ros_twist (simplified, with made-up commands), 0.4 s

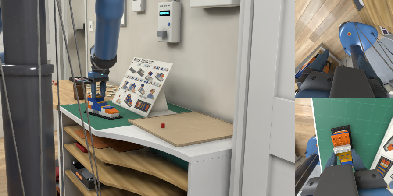R 538 88 99, 0 0 -100, 91 -41 0, 47. L 134 225 100, -9 -1 -100, 0 -100 1, 94. Base. Camera -1097 -796 451, 92 35 -19, 36 -93 1

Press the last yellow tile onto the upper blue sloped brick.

right_twist: {linear: {x: 0.000, y: 0.001, z: -0.008}, angular: {x: -0.01, y: 0.02, z: 0.00}}
right_gripper: {position: 0.038}
left_twist: {linear: {x: 0.000, y: 0.000, z: 0.000}, angular: {x: 0.00, y: 0.00, z: 0.00}}
left_gripper: {position: 0.094}
cmd_vel: {linear: {x: 0.000, y: 0.000}, angular: {z: 0.000}}
